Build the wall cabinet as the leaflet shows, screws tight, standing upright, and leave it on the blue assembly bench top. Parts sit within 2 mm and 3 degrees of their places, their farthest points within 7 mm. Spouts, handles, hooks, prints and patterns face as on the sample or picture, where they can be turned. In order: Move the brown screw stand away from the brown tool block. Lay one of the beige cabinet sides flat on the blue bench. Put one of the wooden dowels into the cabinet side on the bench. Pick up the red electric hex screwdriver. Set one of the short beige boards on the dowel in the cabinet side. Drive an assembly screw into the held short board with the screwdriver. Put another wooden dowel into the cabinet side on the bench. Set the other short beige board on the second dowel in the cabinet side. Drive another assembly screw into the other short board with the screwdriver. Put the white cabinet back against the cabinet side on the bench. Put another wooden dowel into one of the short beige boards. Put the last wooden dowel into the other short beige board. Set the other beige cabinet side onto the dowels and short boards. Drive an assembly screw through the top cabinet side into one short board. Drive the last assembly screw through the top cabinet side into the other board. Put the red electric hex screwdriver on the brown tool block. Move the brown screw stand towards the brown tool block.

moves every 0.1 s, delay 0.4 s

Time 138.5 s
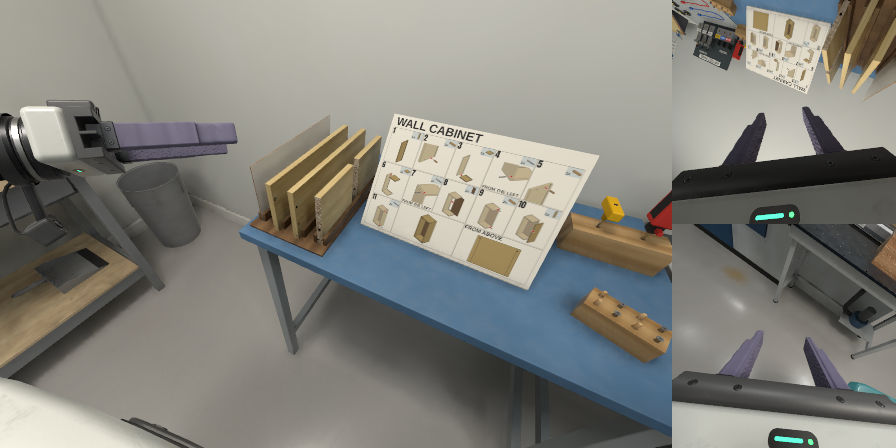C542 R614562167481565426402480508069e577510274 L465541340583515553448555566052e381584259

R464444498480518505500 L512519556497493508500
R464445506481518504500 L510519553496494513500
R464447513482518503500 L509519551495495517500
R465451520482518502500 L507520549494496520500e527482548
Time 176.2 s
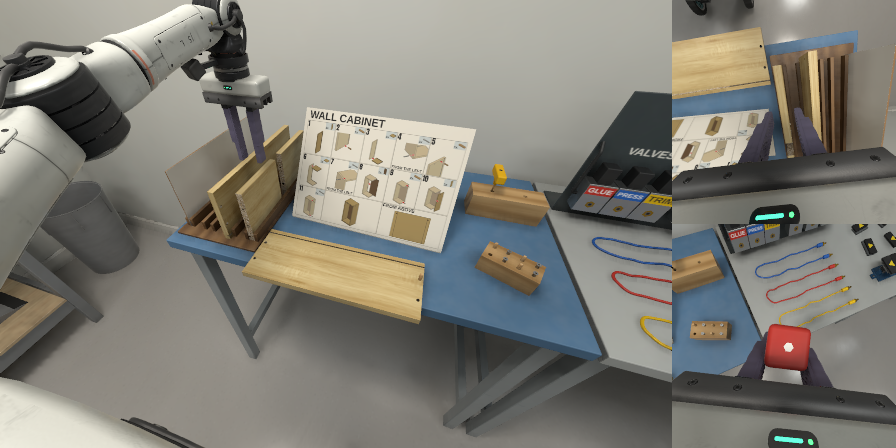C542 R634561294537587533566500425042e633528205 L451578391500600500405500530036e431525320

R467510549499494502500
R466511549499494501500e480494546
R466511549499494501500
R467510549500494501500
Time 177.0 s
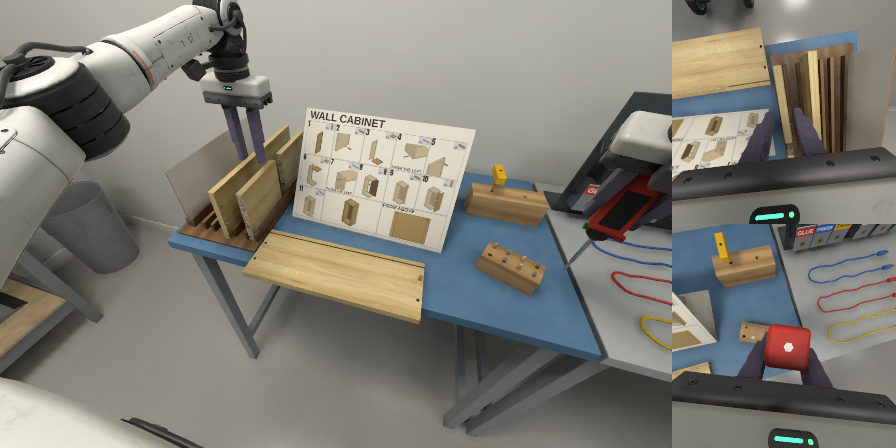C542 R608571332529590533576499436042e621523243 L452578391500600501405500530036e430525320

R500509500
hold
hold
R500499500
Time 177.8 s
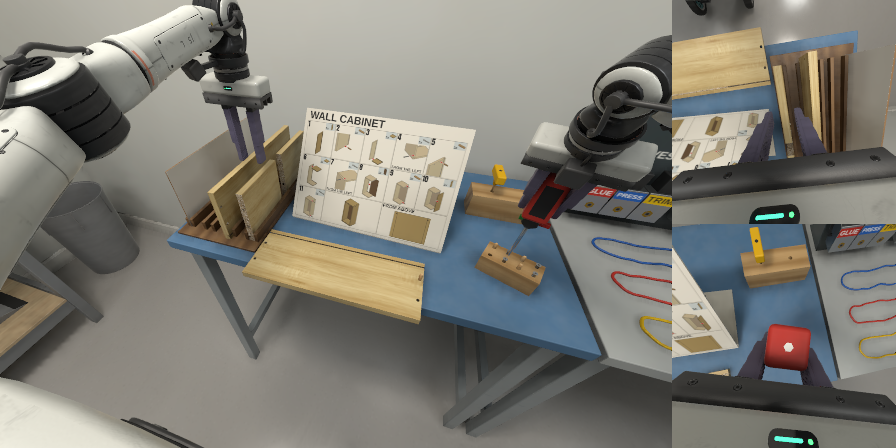C542 R597581348525591534580500441042e612527257 L452578391500600500405500530036e431525320

R499506499 L500526500
R500506499 L500533500
R500505499 L500536500
R500504499 L500536501
R500505500500499500500 L500536501
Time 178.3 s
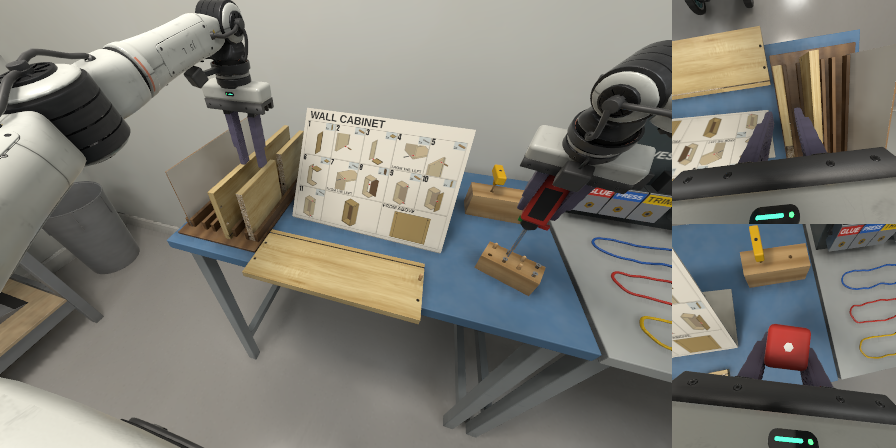C542 R597582348525591534580500441042e612527257 L452582391500600500405500530036e429527320

R500506500 L501536500
L501536500
R501506501 L500535501
R500504501 L500529501
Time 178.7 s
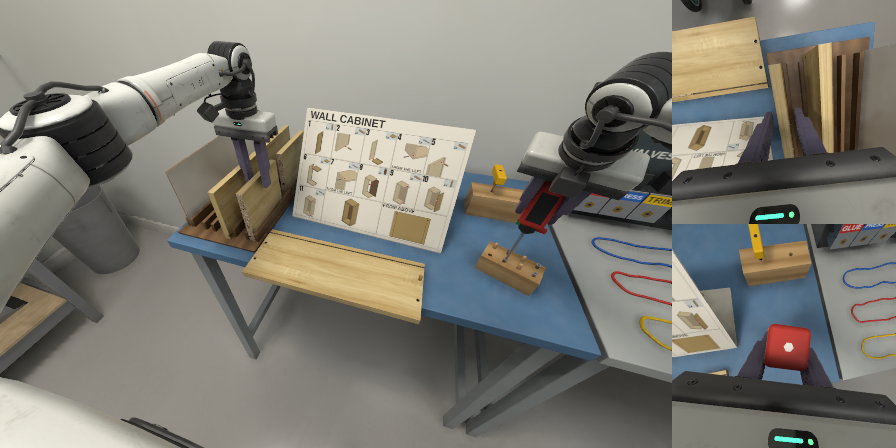C542 R597584348525591534580500441042e612528257 L452597391500600500405500530036e427535320

R499504500 L501520501
R499504499 L501510500
R500504498
R501504498
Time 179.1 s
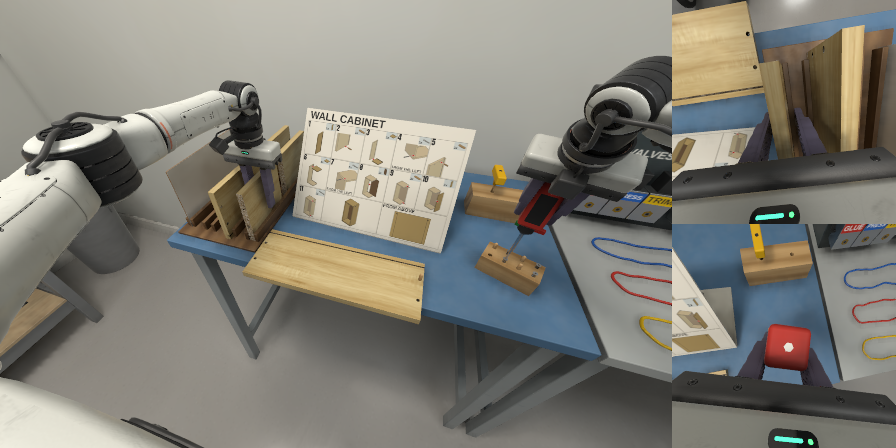C542 R597585348525591534581500441042e612529257 L452613391500600500405500530036e427542320

R502504498
R502504500
R502504501 L500500501
R501504501
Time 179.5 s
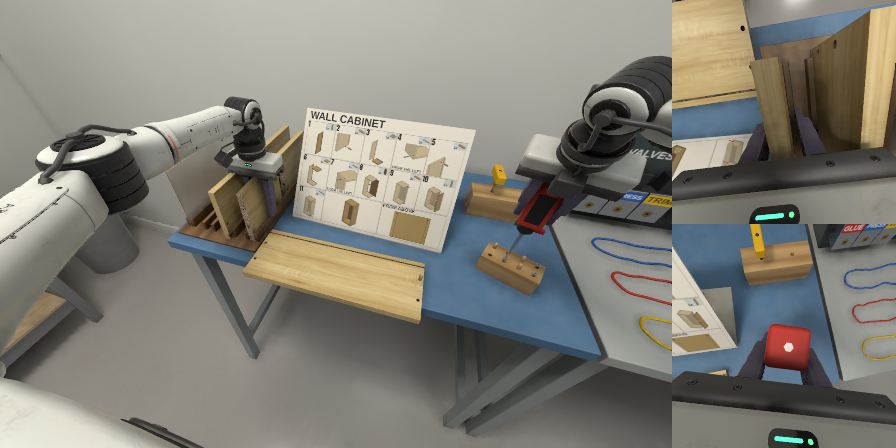C542 R597585348525590535581500441042e613529257 L452619391500600500405500530036e427545320

R500504501
hold
R500504499 L500500500499500500464
hold
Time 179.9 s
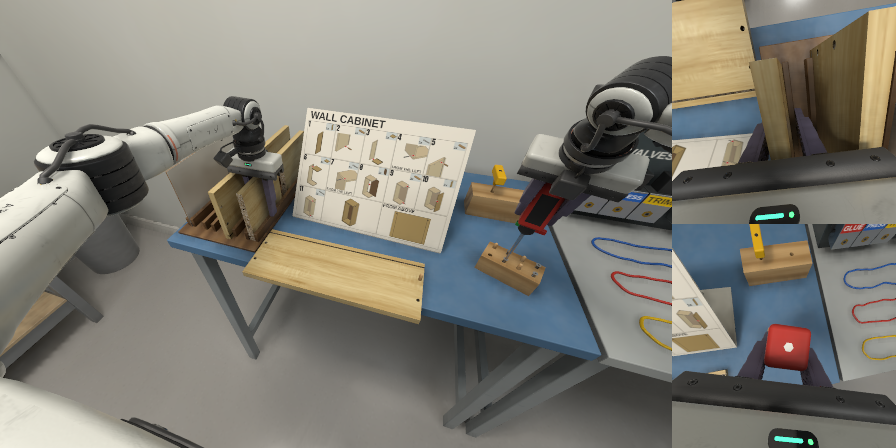C542 R597585348525591535581500441042e613529257 L452619391500600501405500530036e427545320

hold
hold
hold
hold
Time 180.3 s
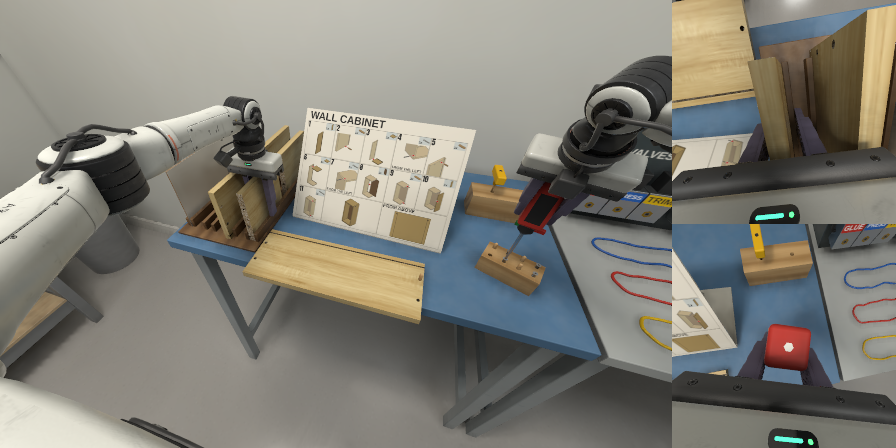C542 R597585348525591535581500441042e613529257 L452619391500600500405500530036e428545320

R501503500 L500498501
R501498500 L501486501
R500492499 L501469500501500500500
R500483499 L502452500502501499500
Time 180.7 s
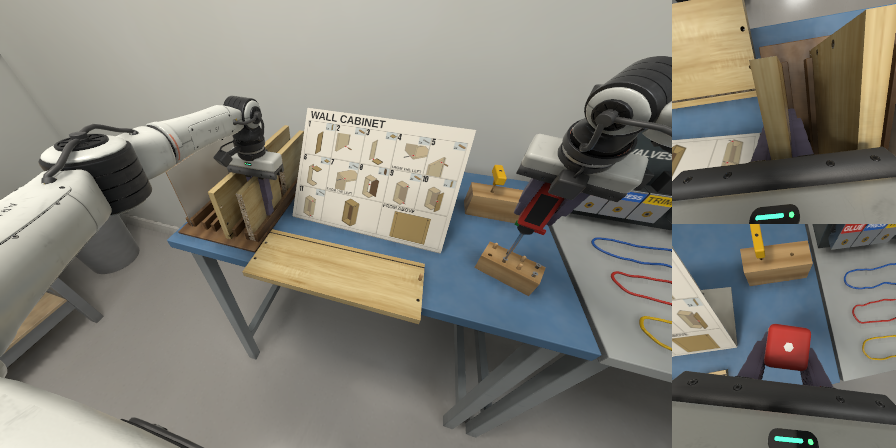C542 R597585348525590535581500441042e613529257 L452619391500600500405500530016e428545320

R499476499 L503440501503502497500
R499476500 L505436502504502495500
R500478500 L506439503505503495500
R500481499 L508448504508505493500
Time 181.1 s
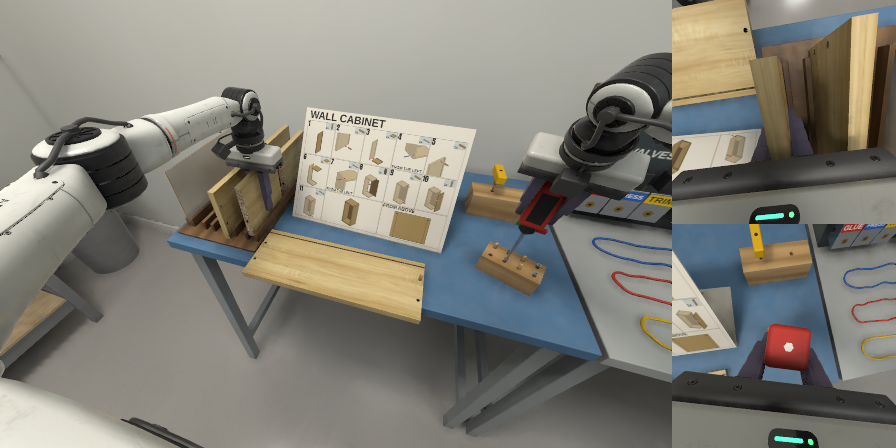C543 R597584347525591534581500441042e612528256 L452612391500600500405500530016e426542320

R500482499 L511459505511507490500
R503480494500501500500 L516477508515509485500
R508476487501502499500 L520491510518511481500
R516475476501503499500 L522498509520512480500
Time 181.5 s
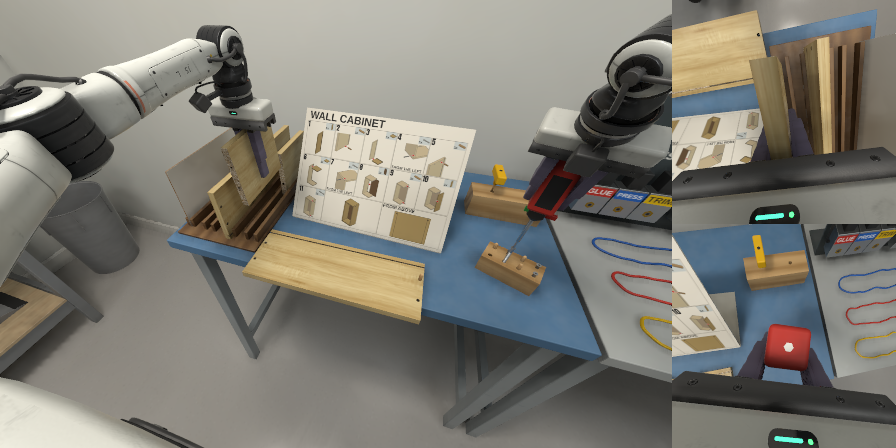C542 R597574347525591534581500441042e611524257 L454586392506600507406504533016e422530319

R524478465501504499500 L523498508521513479500
R529486458501505499500 L524498508521513479500
R531493455501506499500 L523497508521513479500
R532498453501506499500 L522497508522513479500
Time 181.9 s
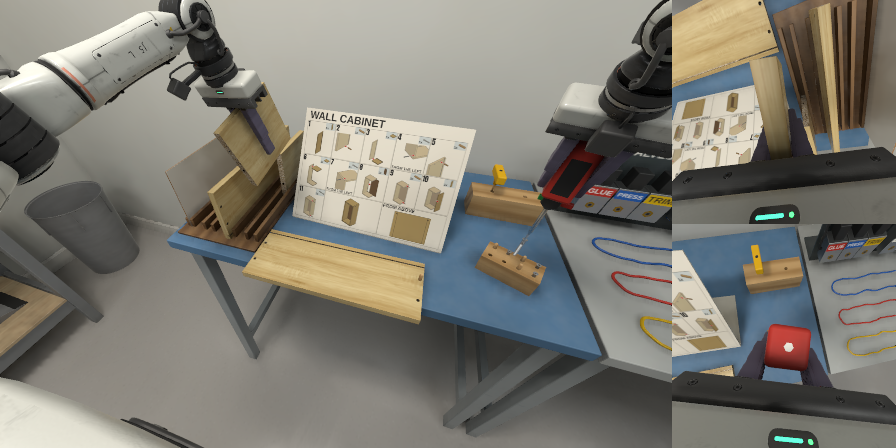C543 R599566345526590534580500440042e612520255 L461574396529592526413514548016e408531313

R532499453501505499500 L521497507522512479500
R532500453501505498500 L520497506521512479500
R532502453501506498500 L520496505521512480500
R531503455501506499500 L520495503521511481500
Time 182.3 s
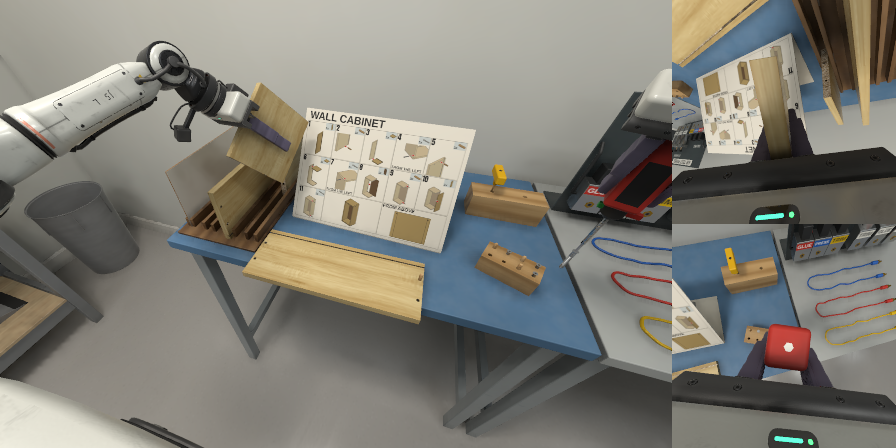C542 R611559328530589534576500435042e623519239 L471573399561567543430520569016e395542306

R528502458501505499500 L521494499519508483500
R520501469500504499500 L525494491515503487500
R513500481 L529494483511497491500
R506500491500501500500 L533496475506492496500
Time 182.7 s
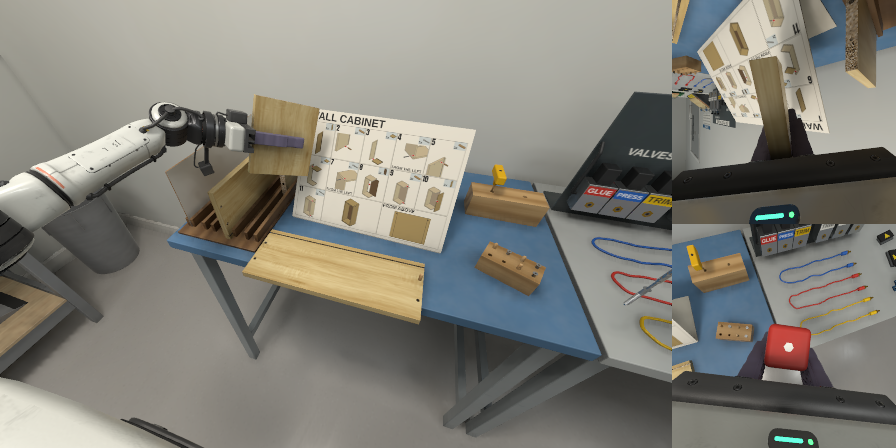C542 R625559307535587534570500429042e631524219 L481572402585529544451513586016e395557303

L536499468503488499500
L539503464501485500500
L540507462500484499500e493485504
L540510461500484499500e506489512
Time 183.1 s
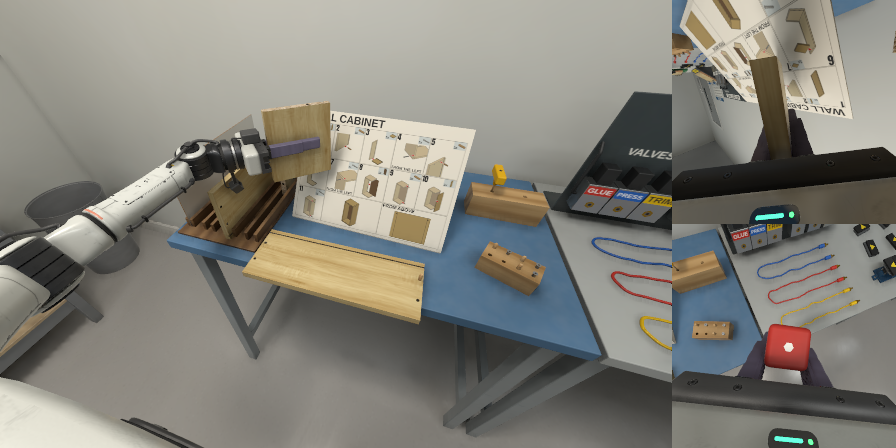C542 R635560293537587533566500425042e633528205 L491570399590500544456502590016e401572300

L539514462499484501500
L539515462499485501500
L538516462500484501500
L538515462500483500500
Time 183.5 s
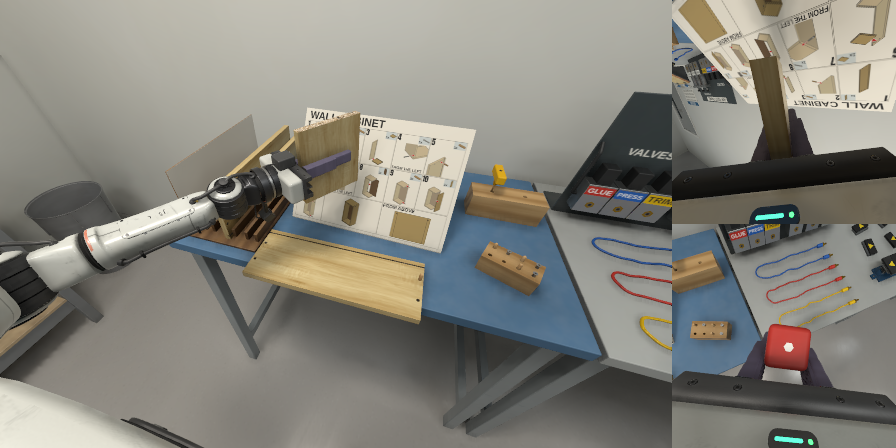C542 R635560292537587533566500425042e633529204 L509571383578498562438500578016e395571297

L539515462499483500500
L538516462499484501500
L537516463500484501500
L530519469500487500500
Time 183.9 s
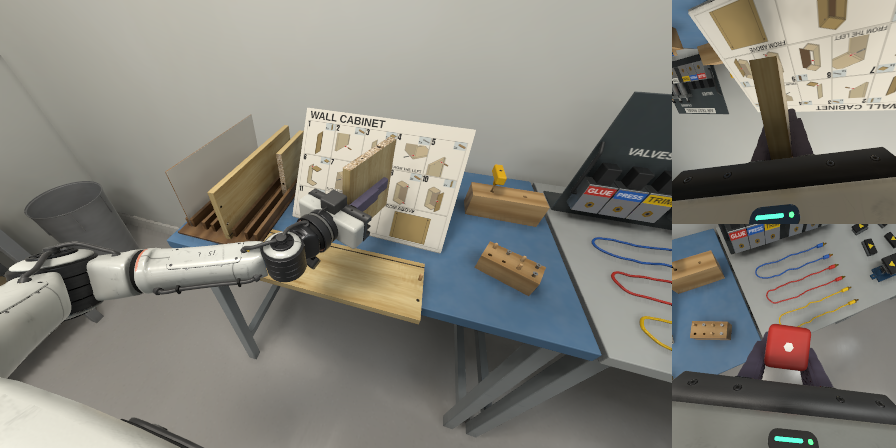C542 R635561292537587533566500425042e633529204 L526578366561499579421500561016e411579302

L522522476499491500500
L512523486499496500500
L504520495
L500513500
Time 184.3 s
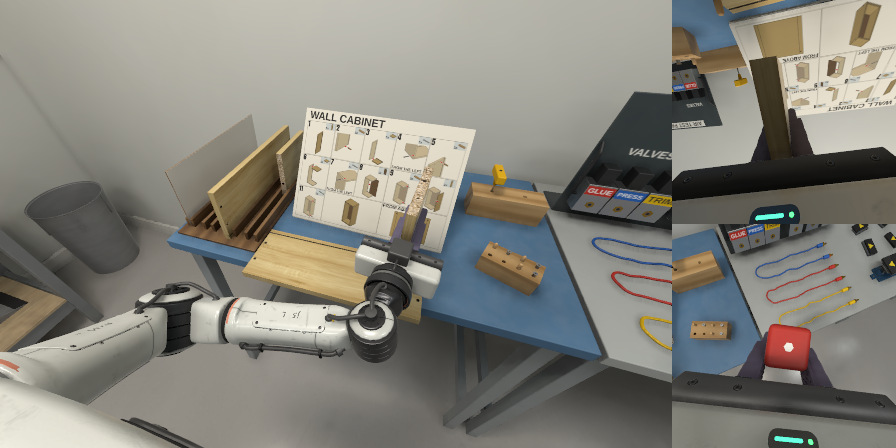C542 R635561292537587533566500425042e633529204 L543586349539500592408499539016e443595297

L500504500500500500500
L500500500
hold
hold
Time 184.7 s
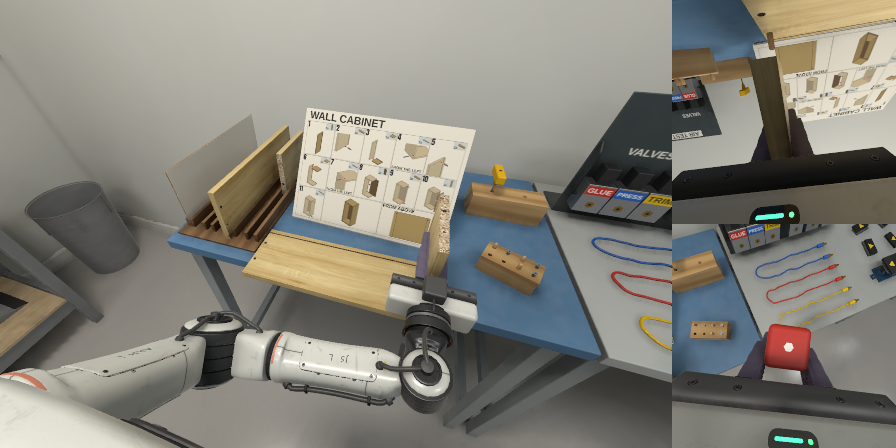C542 R635561292537587533566500425042e633529204 L549595343531500595405500531016e454600290

hold
L500502499499499499500
L500505499
L500506500
L500505500
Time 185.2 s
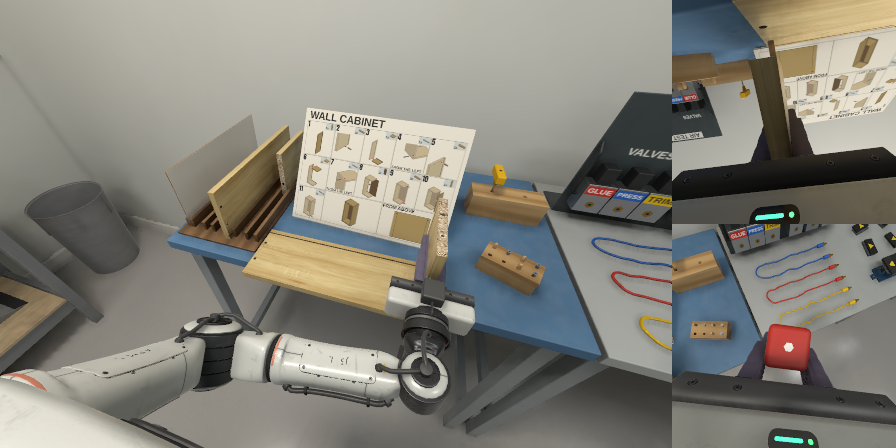C542 R635561292537587533566500425042e633529204 L549597343531500595405500531016e454600289

L499504499
L500504499
L500503500
hold
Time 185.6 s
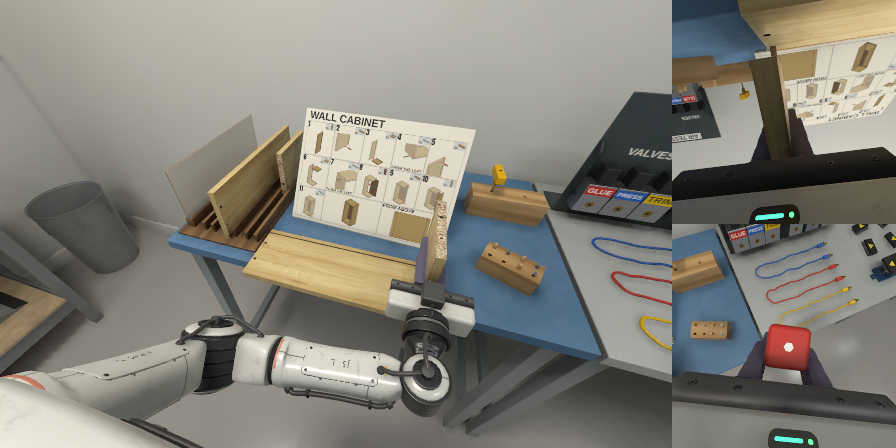C542 R635561292537587533566500425042e633529204 L549599343530501596404501530016e455601289

hold
L500504500
L500507500499500500500
L500509500
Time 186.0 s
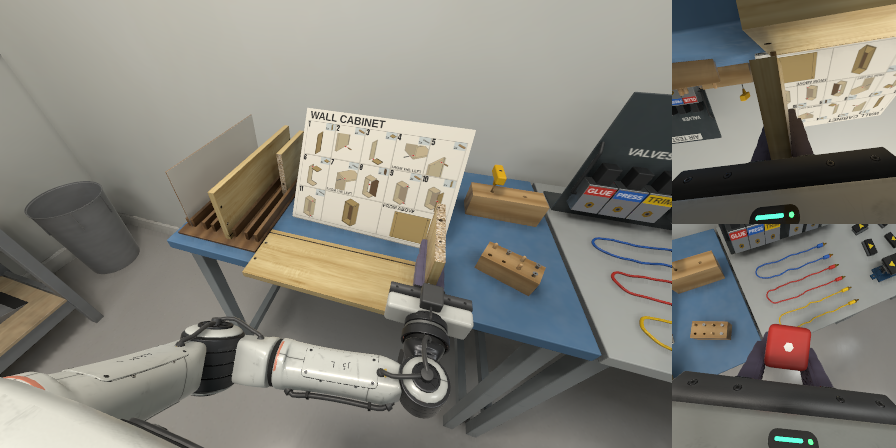C542 R635561292537587533566500425042e633529204 L549600343530500595405500530016e455601288

R500499500 L500512500498500501500
L500514500
L500515500
L500517500497500500500
L500519500
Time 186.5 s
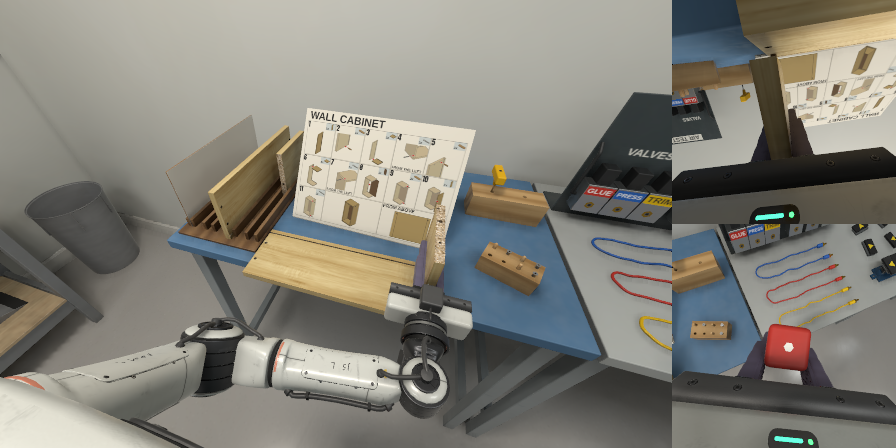C542 R635561292537587533566500425042e633529204 L549601343530500595405500530016e455601288

L500521500496500501500
L500523500
L500525500
L500526500
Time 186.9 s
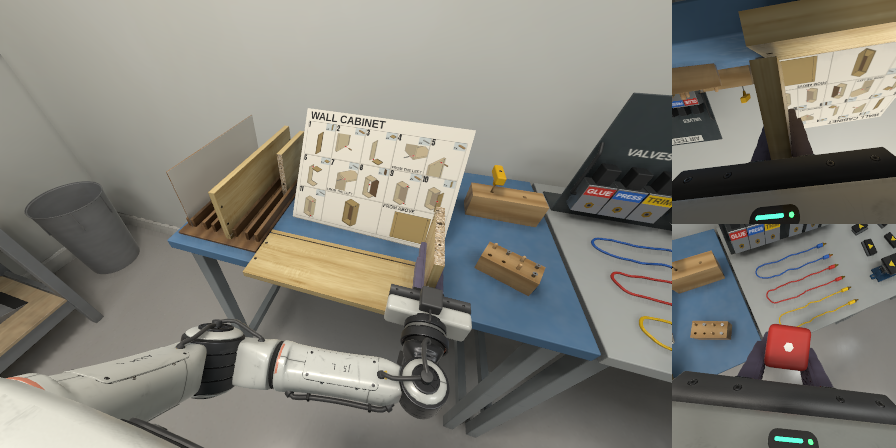C542 R635560292537587533566500425042e633529204 L550602343530500596404500530016e455601288

hold
hold
Le499501500
Le500497505
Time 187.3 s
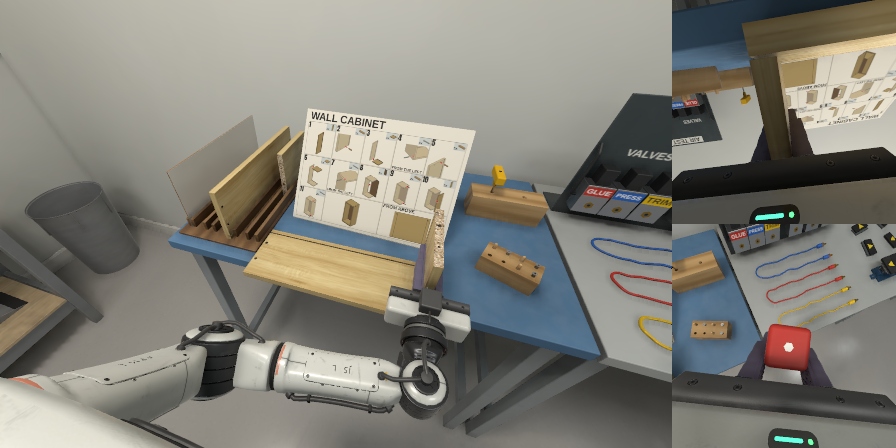C542 R635560293538587533566500425042e633529205 L550604343529500596404500529016e456602288

L500524500496500501500e502494509
L500523500e502493509
L500518500497500501500
L500512500498500500500
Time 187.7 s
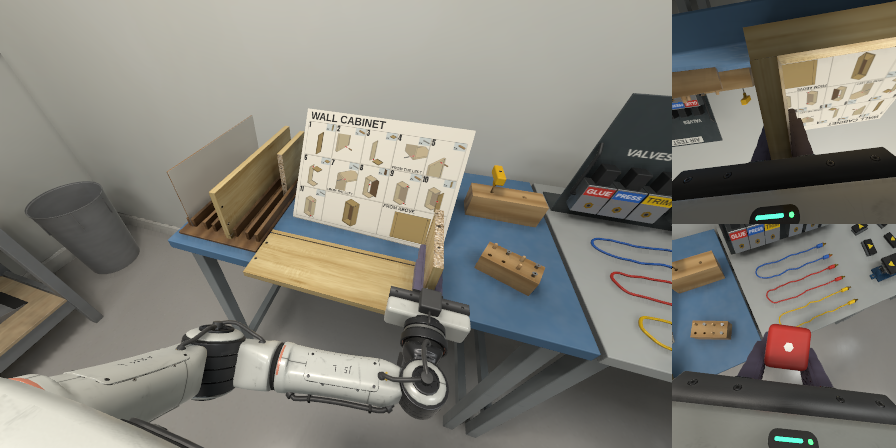C542 R635560293538587533566500425042e633529205 L550604343529500596404500529016e456601288

L500506500499500500500
L500500500500500500500
L499494500500500498500
L497486501499500496500
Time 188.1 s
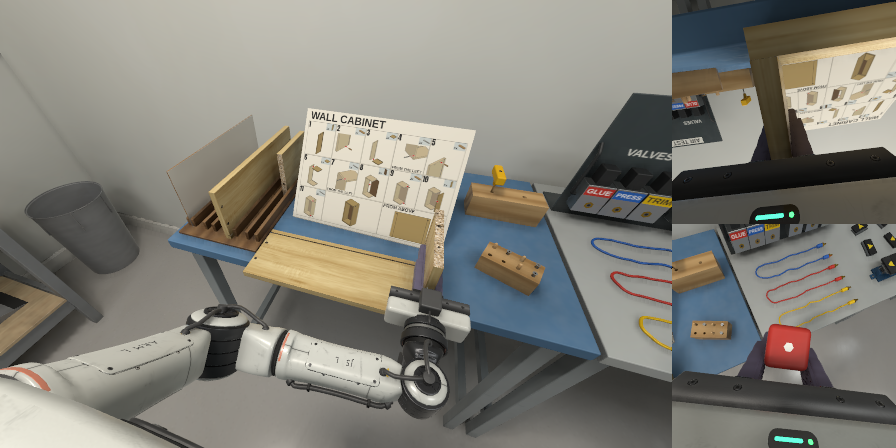C542 R635560293538587533566500425042e633529205 L550604343529501596404500529016e457598293

L493473502498500493500
L489463503497500489500
L485455505496500487500
L482448505496500484500
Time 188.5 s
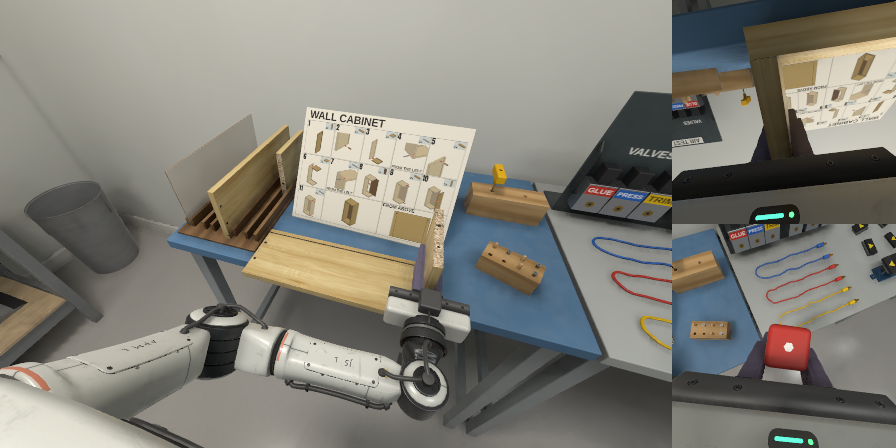C543 R635560292537587533566500425042e633529204 L549603342529501596404501529016e456598292

L486443504495500482500
L493441502495499481500
L503441499495499480500
L510442496494500479500
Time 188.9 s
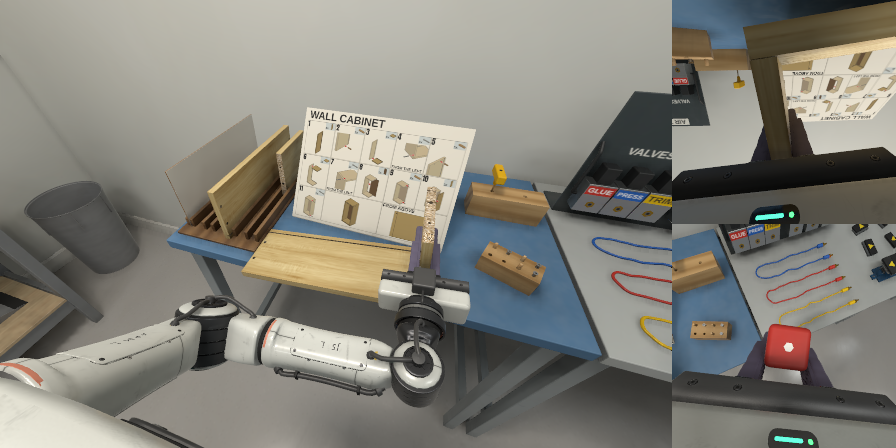C542 R635560292537587533566500425042e633529204 L545589344530501595406516529016e451596295

L517444494494500478500
L522446493494500476500
L526449491493500474500e547481493
L526453491492500472500e544477494
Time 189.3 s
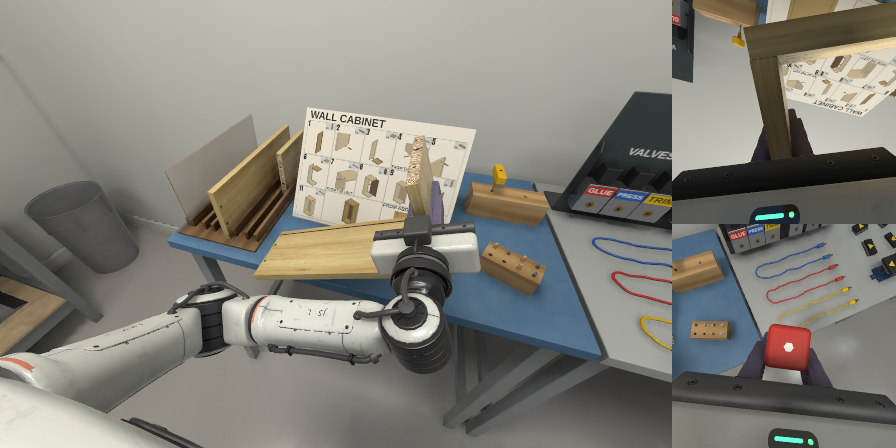C542 R635560292537587533566500425042e633529204 L541564345529501596414543526016e455593298

L516461494491500470500e532483493
L502472499491500469500e514488499
L479486506492500470500e493502504
Re500498498 L460497512492500472500
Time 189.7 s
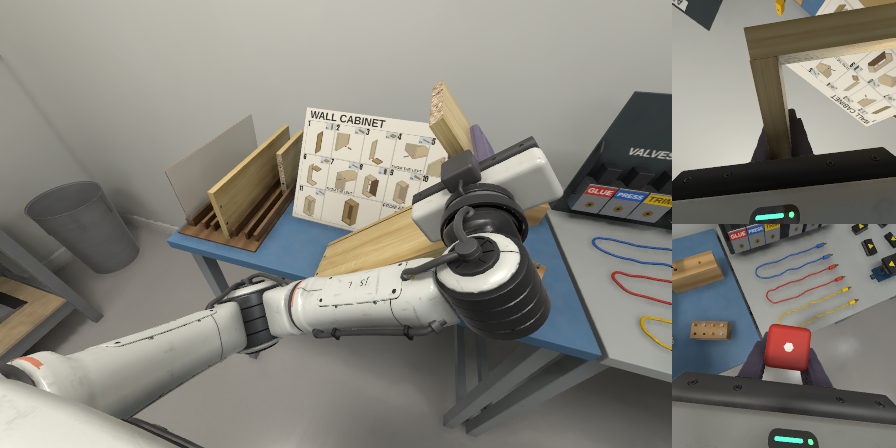C542 R635560292537587533566500425042e633529204 L551540342529501596434573520016e474586296

L449507516492500477500
L445512518493499482500
L444514518494499485500
L445516517495499485500
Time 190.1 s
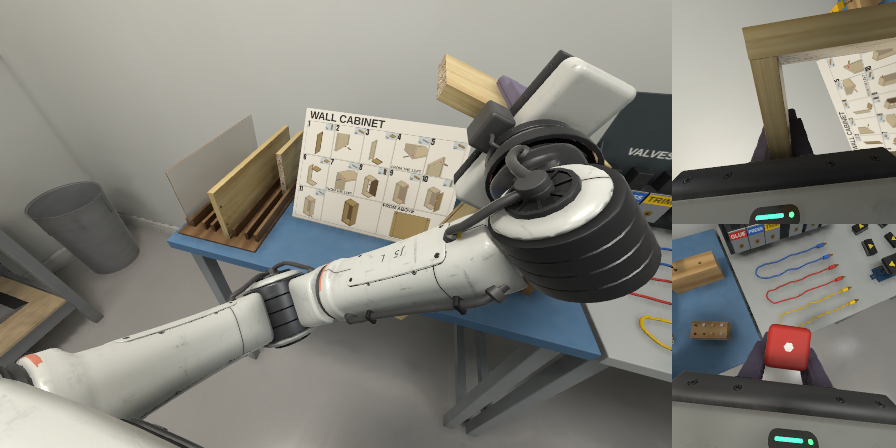C542 R635560292537587533566500425042e633529204 L551527342530500595473596509016e482580296

L447519516495499486500
R498499500 L448522516495499486500
R492498503500499500500 L449526515495499485500
R481496507501496500500 L451528515495499485500
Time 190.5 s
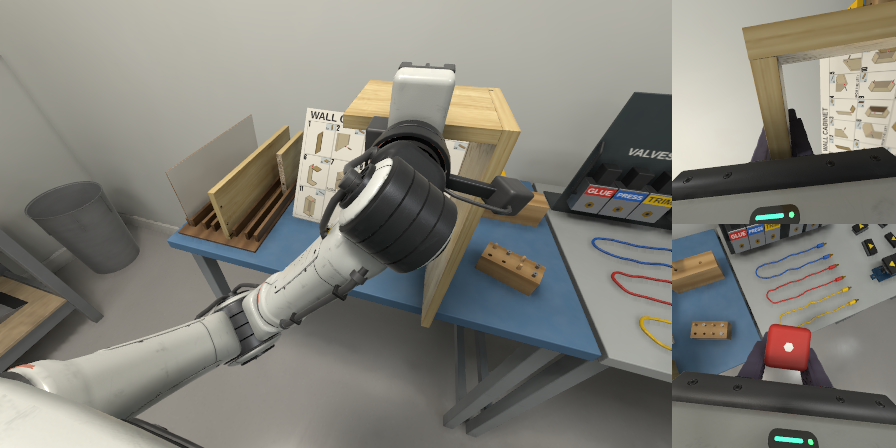C542 R635561292537587533566500425042e633528204 L528531349531500595505600499016e466593294

R465493513501493502500 L453531514495499486500
R451491518502491503500 L455533513495499486500
R443490521503489503500e496487524 L457537512495499485500
R440491522503488504500e493484527 L460540512495499485500
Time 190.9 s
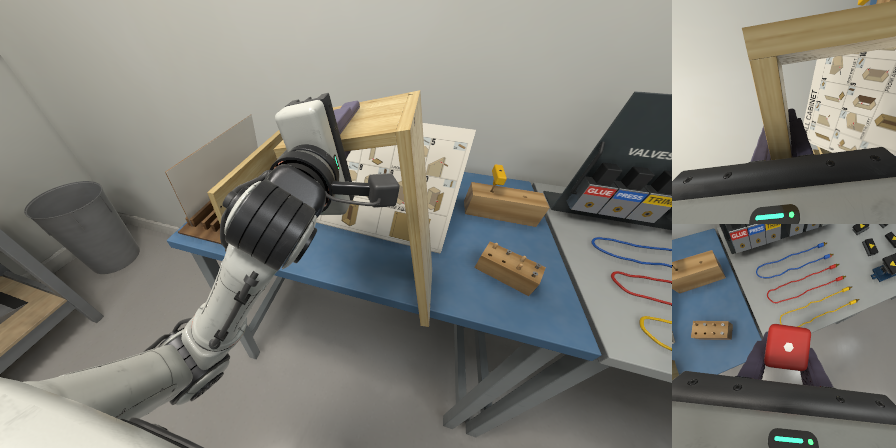C542 R634560293537587533566501425042e633528204 L505540356531500595529595491016e445604285

R440490522502488504500 L465543510495499485500
R440490522502488504500 L469546509495499485500
R440490522503488504500 L473549508494499484500
R440490522503488504500 L477551507494500484500
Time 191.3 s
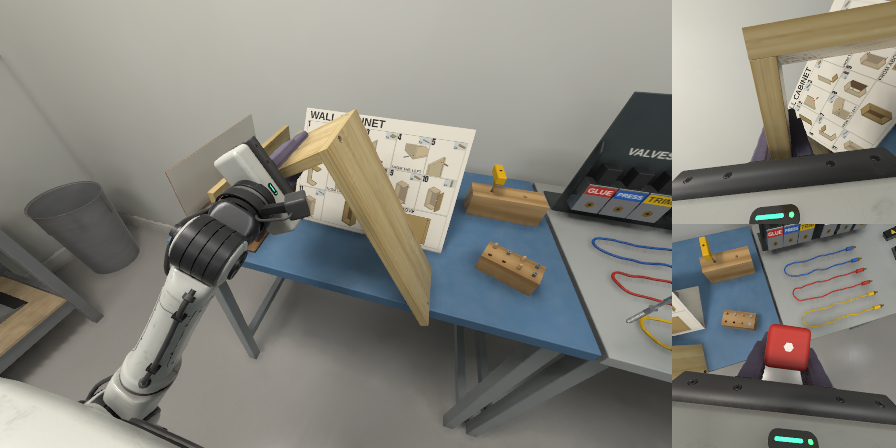C543 R614557300529587540576505435042e632524213 L485556362530499595551585484016e424611266

R440490522503488504500 L481552505495500484500
R440490522503488504500e480488533 L485552504495499484500
R440490521503488504500e478488531 L491547503495499486500
R440489521503488504500e476490531 L495540501496500489500
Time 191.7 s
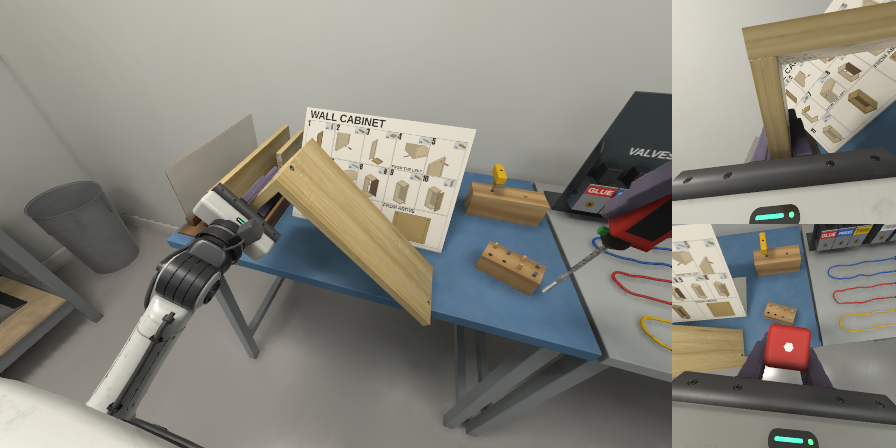C542 R587553310516587547586511450042e627518228 L471576367530499595570568478016e416612245

R440489521503488504500e474492531 L497528500497500492500
R439489521503488504500e472494530 L499516500498500495500
R440489521503488504500e470496529 L501506500
R441489521503488504500e468497527 L501502499
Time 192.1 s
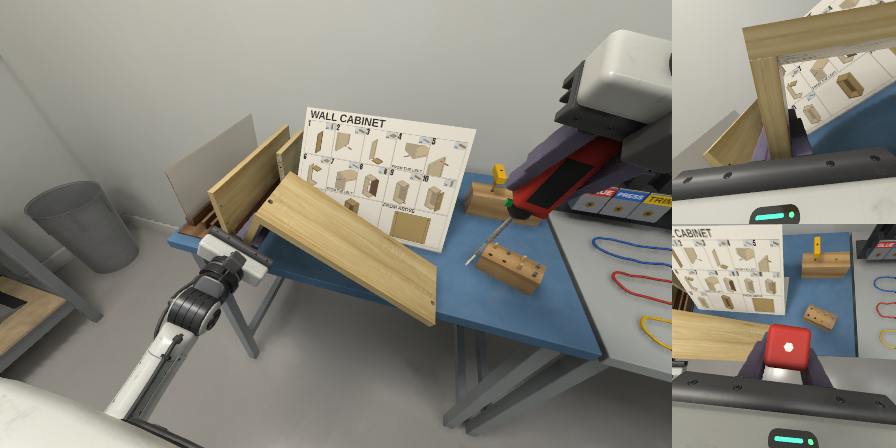C542 R560549320502585552592518466042e618512244 L464600369529499596585547474016e419612234

R440489522504488504500e466498525
R440489522504488504500e464499523
R440489521503488504500
R441489521503488504500
